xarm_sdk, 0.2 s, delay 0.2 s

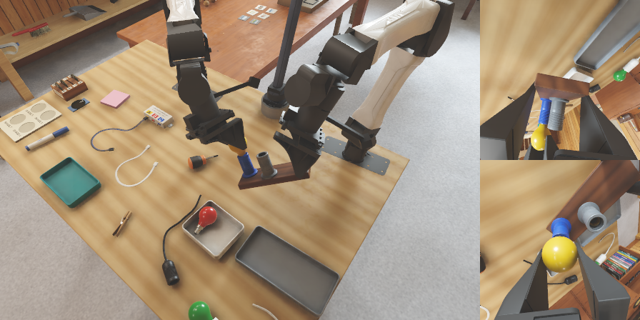R 339 71 179, 15 46 -88, 24 84 48, 44. L 307 223 160, 39 -24 -89, 90 30 32, 63. Camera 733 351 696, -53 -37 -77, -54 84 -3
right.set_servo_cartesian([338.5, 71.4, 179.1, 151.2, 0.7, 163.5])
right.set_gripper_position(495)
left.set_servo_cartesian([306.7, 223.4, 160.0, 160.2, 19.7, 101.5])
left.set_gripper_position(719)

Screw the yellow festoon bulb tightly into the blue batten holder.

right.set_servo_cartesian([338.2, 71.4, 179.0, 151.9, -5.0, 152.6])
right.set_gripper_position(460)
left.set_servo_cartesian([306.5, 223.3, 159.9, 160.3, 19.7, 101.5])
left.set_gripper_position(605)
